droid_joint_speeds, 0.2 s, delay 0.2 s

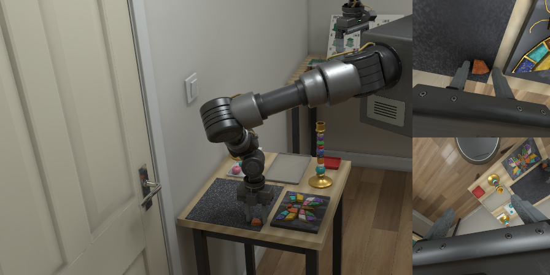R joints 133 8 -86 126 -69 39 -143, 315 -32 484, 0 0 -100, 0 100 0, 110. L joints 72 56 -120 109 -49 -23 -104, 361 389 20, 0 0 -100, -88 -48 0, 44. Torso joints 856. Camera -698 1339 989, 73 -54 -42, -62 -78 -9

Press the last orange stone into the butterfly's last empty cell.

[0.00, 0.00, 0.00, 0.00, 0.00, 0.00, 0.00, 0.00, 0.04, 0.02, 0.01, 0.05, -0.05, 0.00, 0.03, 0.77, 0.001]
